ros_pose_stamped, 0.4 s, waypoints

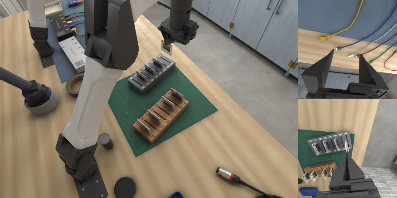R 469 -83 939, 0 9 -100, 96 28 2, 1. L 397 295 926, -1 2 -100, 1 100 2, 75. Camera 190 -535 1340, 22 55 -81, 87 -48 -9
right_pose: {position: {x: 0.4688, y: -0.0827, z: 0.9392}, orientation: {x: -0.598, y: -0.800, z: -0.033, w: 0.026}}
right_gripper: {position: 0.0009}
left_pose: {position: {x: 0.3974, y: 0.2952, z: 0.9259}, orientation: {x: -0.003, y: -1.000, z: -0.009, w: 0.003}}
left_gripper: {position: 0.0750}

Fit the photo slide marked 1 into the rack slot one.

right_pose: {position: {x: 0.4714, y: -0.0756, z: 0.9142}, orientation: {x: -0.598, y: -0.800, z: -0.028, w: 0.032}}
right_gripper: {position: 0.0000}
left_pose: {position: {x: 0.3974, y: 0.2951, z: 0.9259}, orientation: {x: -0.003, y: -1.000, z: -0.009, w: 0.003}}
